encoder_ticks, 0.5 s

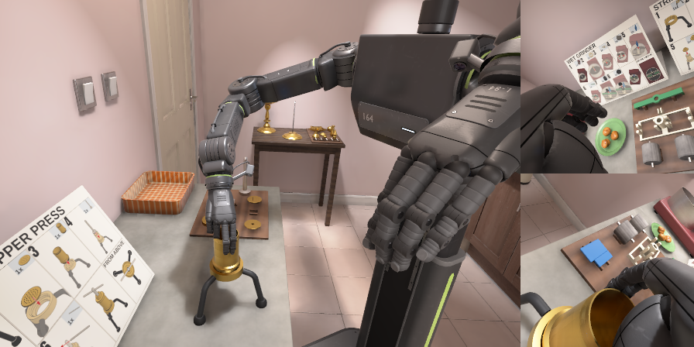R joints 66 41 -93 97 84 -41 -26, 477 -74 179, 0 -3 -100, 23 97 -3, 62, tips 12 2 104, 20 77 105, 5 77 105, -8 34 54, -18 33 48. L joints 145 85 -129 124 79 -72 41, 453 345 463, 0 0 -100, -100 0 0, 81, tips 13 10 103, 18 -89 104, 3 -90 105, -11 -90 102, -24 -88 86. Torso joints 888. Base. Camera 669 479 599, -40 -82 -40, -91 42 4
2803,2518,994,3153,3009,1578,1751,62,12,2,104,20,77,105,5,77,105,-8,34,54,-18,33,48,3699,3011,583,3460,2952,1229,2510,81,13,10,103,18,-89,104,3,-90,105,-11,-90,102,-24,-88,86,888,0,0,2048

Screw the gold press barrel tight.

2804,2390,1054,2915,3302,1259,1079,53,13,9,104,20,73,105,5,72,105,-8,34,55,-18,33,49,3700,3013,584,3463,2952,1227,2511,81,13,10,103,18,-89,104,3,-90,105,-11,-90,102,-24,-88,86,888,0,0,2048
